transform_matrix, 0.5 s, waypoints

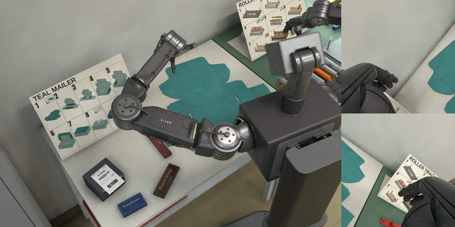R 435 -287 356, 0 0 -100, 100 0 0, 81, tips 13 -10 103, 18 89 104, 3 89 105, -11 90 102, -24 88 86. L 526 207 346, 0 0 -100, -100 0 0, 81, tips 13 10 103, 18 -89 104, 3 -90 105, -11 -90 102, -24 -88 86. Base. Camera -549 598 1391, 61 -22 -76, -39 -92 -5
right matrix: -0.002 1.000 0.000 0.435 1.000 0.002 -0.003 -0.287 -0.003 0.000 -1.000 0.356; gripper: 0.081; thumb: 0.013 -0.010 0.103; index: 0.018 0.089 0.104; middle: 0.003 0.089 0.105; ring: -0.011 0.090 0.102; little: -0.024 0.088 0.086
left matrix: 0.001 -1.000 0.000 0.526 -1.000 -0.001 -0.003 0.207 0.003 0.000 -1.000 0.346; gripper: 0.081; thumb: 0.013 0.010 0.103; index: 0.018 -0.089 0.104; middle: 0.003 -0.090 0.105; ring: -0.011 -0.090 0.102; little: -0.024 -0.088 0.086
base: 0.000 0.000 0.000

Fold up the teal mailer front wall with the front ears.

right matrix: -0.001 1.000 -0.003 0.438 1.000 0.001 0.001 -0.292 0.001 -0.003 -1.000 0.354
left matrix: 0.001 -1.000 -0.003 0.528 -1.000 -0.001 0.000 0.203 0.000 0.003 -1.000 0.345
